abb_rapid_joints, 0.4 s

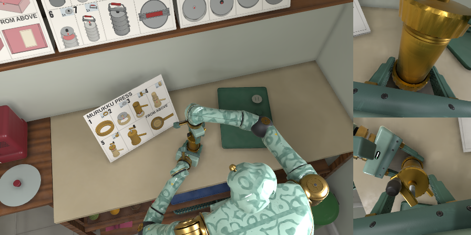R joints 99 -3 -78 65 125 -122 -165, 543 55 129, 0 2 -100, 100 8 0, 65. L joints 32 33 -45 115 32 -42 -151, 544 55 17, 70 -61 -37, -66 -75 0, 67. Torso joints 245. Base. Camera -80 314 1467, 48 -14 -86, -33 -94 -3
T_ROB_R: MoveAbsJ [99.0,-2.6,-78.3,65.5,124.7,-122.3,-165.0], vmax, fine, tool0;
T_ROB_R: g_MoveTo 65.0;
T_ROB_L: MoveAbsJ [32.0,33.2,-45.0,114.6,32.4,-41.7,-151.3], vmax, fine, tool0;
T_ROB_L: g_MoveTo 67.3;
Set_torso [245.4];
Set_base [0.0,0.0,0.0];

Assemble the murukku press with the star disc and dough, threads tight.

T_ROB_R: MoveAbsJ [98.3,-2.6,-78.6,65.5,123.7,-122.0,-165.2], vmax, fine, tool0;
T_ROB_R: g_MoveTo 53.7;
T_ROB_L: MoveAbsJ [32.0,33.3,-45.0,114.7,32.4,-41.5,-151.3], vmax, fine, tool0;
T_ROB_L: g_MoveTo 56.3;
Set_base [0.1,0.0,0.0];
